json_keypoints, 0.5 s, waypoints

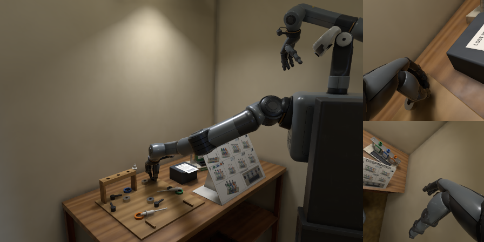R 387 116 641, -7 -39 -92, 89 39 -23, 96, tips 17 -13 122, 29 106 123, 6 107 125, -18 107 121. L 234 798 29, -1 0 -100, -75 -66 0, 24, tips 17 -27 124, 25 -67 125, 6 -68 125, -13 -40 66. Base. Camera -967 267 653, 93 29 -23, 29 -96 -1
{"right": {"points": [394.7, 163.5, 750.8, 335.1, 93.8, 654.1, 438.4, 139.0, 627.3], "thumb": [16.8, -12.8, 121.9], "index": [29.1, 106.0, 123.5], "middle": [5.6, 107.0, 124.6], "ring": [-18.0, 106.8, 121.1]}, "left": {"points": [234.2, 798.2, 148.6, 217.2, 784.0, 28.6, 249.9, 812.9, 28.5], "thumb": [17.1, -27.4, 123.6], "index": [25.3, -66.9, 124.5], "middle": [5.6, -68.0, 124.8], "ring": [-13.1, -40.1, 66.0]}, "base": [0.0, 0.0, 0.000]}

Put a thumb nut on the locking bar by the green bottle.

{"right": {"points": [394.7, 163.9, 750.7, 335.2, 94.1, 654.0, 438.5, 139.4, 627.2], "thumb": [16.8, -12.7, 121.9], "index": [29.1, 105.9, 123.5]}, "left": {"points": [234.0, 798.6, 147.9, 223.4, 790.1, 28.0, 243.2, 807.5, 27.9], "thumb": [18.2, -39.9, 119.9], "index": [25.3, -60.8, 123.0], "middle": [5.6, -61.9, 122.1], "ring": [-13.2, -40.4, 60.5]}}
